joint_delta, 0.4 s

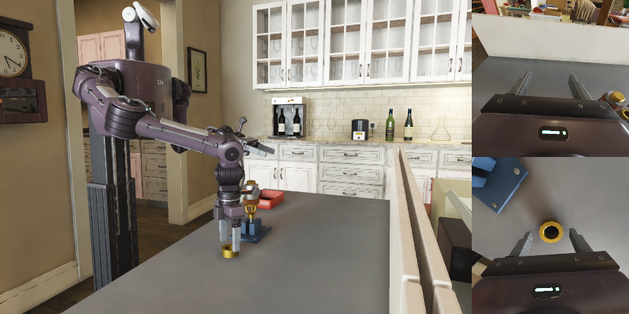R joints 67 26 -89 66 -73 -15 -106, 533 -153 38, 0 0 -100, 80 -59 0, 76. L joints -25 30 -11 135 18 -37 -162, 500 231 260, 95 0 -31, 0 -100 0, 76. Torso joints 794. Base. Camera 977 -976 420, -45 88 -14, 89 45 -1

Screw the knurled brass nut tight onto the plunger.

R490485477464532510423490 B500500500
